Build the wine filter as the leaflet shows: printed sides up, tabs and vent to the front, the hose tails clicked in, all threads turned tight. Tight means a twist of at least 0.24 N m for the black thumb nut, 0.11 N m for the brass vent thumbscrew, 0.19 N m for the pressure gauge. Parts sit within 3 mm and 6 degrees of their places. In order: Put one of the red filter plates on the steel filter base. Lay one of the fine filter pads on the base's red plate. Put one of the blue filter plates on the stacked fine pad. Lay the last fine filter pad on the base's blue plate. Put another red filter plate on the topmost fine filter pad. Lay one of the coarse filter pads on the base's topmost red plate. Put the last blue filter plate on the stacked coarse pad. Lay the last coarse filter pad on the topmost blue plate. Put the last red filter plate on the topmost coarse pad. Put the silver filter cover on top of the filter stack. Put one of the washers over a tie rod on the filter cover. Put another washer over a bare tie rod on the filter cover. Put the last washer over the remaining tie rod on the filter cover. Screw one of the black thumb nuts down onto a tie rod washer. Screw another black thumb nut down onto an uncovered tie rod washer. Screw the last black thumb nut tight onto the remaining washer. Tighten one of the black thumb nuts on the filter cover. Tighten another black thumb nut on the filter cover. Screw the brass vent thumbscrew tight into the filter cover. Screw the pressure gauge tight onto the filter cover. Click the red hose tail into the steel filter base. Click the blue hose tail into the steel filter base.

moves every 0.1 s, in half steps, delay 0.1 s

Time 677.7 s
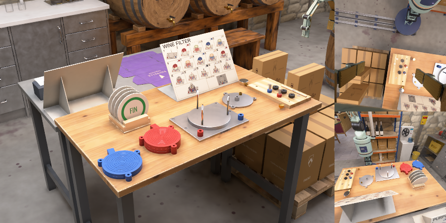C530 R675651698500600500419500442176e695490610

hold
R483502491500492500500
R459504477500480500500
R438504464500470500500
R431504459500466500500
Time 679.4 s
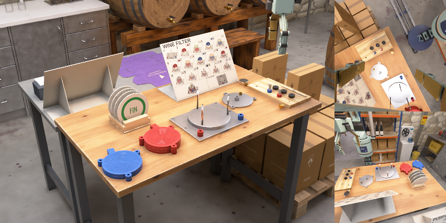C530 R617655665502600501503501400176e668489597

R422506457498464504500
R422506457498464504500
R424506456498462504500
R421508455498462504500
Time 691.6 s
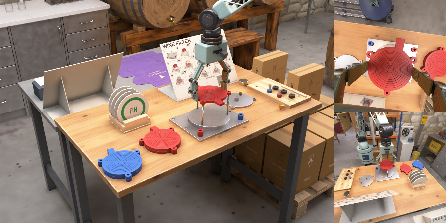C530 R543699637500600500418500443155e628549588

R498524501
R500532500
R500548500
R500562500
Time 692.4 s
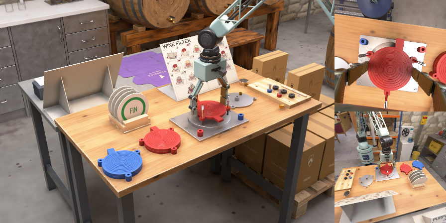C530 R543719637501600500417501444155e619557592

R502516499
R500514500
R500510500
hold
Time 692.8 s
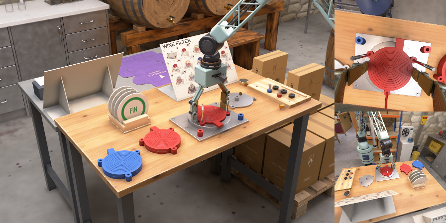C530 R543724637500600500418500443155e617559594

hold
hold
R500504500500500500521
R500504500
hold
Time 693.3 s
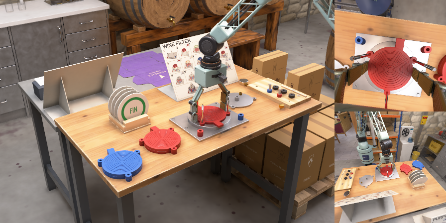C530 R543724637500600500418500443155e617559594

hold
R500500500
hold
hold
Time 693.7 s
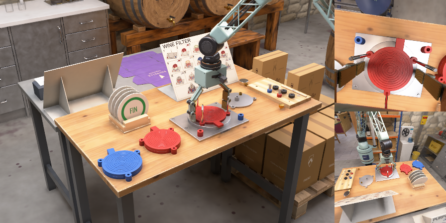C530 R543725637500600500418500443176e617559594

hold
R500466500
R500432500
R500406500
R498406501
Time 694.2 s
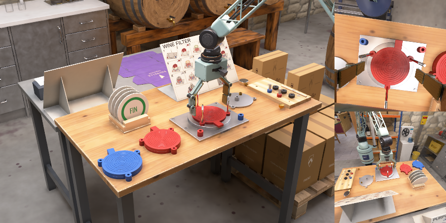C530 R543715637499600500418500443176e620556592

R495412499
R484426496500500500500
R463454491510500506500
R441474485521500513500
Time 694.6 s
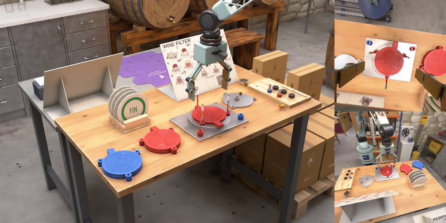C530 R540697637498600502417499444176e628549587

R421490478532500519500
R406498477536500523500
R404498474534500524500
R411498477532500523500
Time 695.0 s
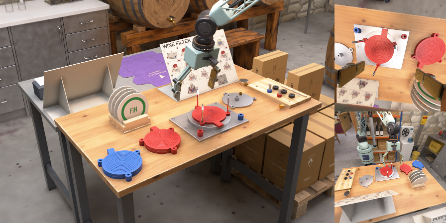C530 R522695633485596523417501444176e625547576

R418498478529498523500
R426500480526498522500
R432500481525498520500
R432504481524498518500
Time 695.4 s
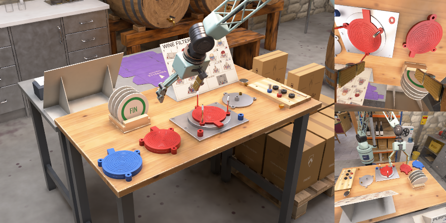C530 R504694628471585543417501444176e617550566

R429510481524498518500
R429514481524500518500
R432518481525500520500
R435522482527498519500
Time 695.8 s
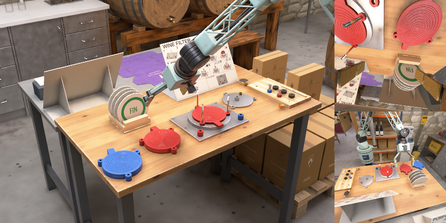C530 R491696625464575555417501445176e610554561

R432526481527498519500
R419530479531498522500
R413534476532498523500
R424532476529498523500
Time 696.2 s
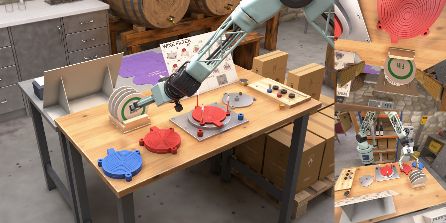C530 R475702621455558568417501444176e596566554

R446520482523498517500
R472512491513498511500
R492504498
hold
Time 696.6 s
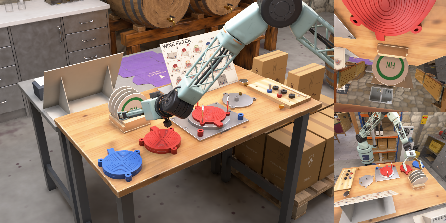C530 R465706618451545575417500445176e584579549

R499502498
hold
hold
hold
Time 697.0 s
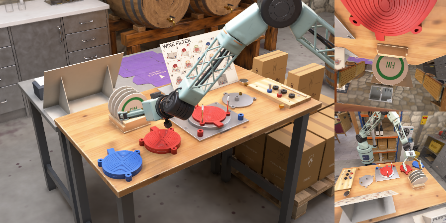C530 R465706618450544574417500444176e584579549

R485514522
R471526542
R466534549500498500500
R471524537
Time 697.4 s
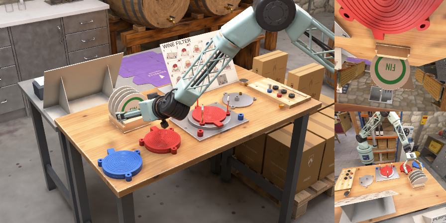C530 R461710625450544575417500444176e581583552

R482514522
R495504507
hold
R500502500500498500477
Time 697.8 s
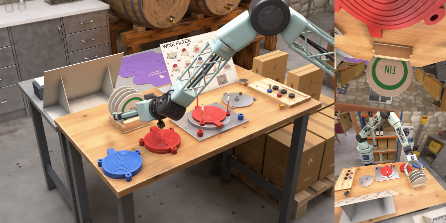C530 R458712628449544574417500444176e578587556

hold
hold
hold
hold
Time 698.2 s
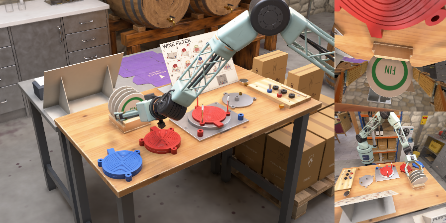C530 R458713628449544574418500443158e579587556

hold
hold
R500500500500500500494
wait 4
R500464500
R503430501
R510416501496500498500
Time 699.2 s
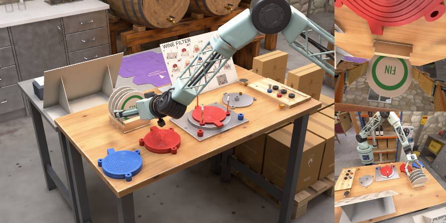C530 R458708628448543574418500443157e580586556

R520430502493500495500
R540450505484502488500
R552472507476502482500
R557484507470500480500
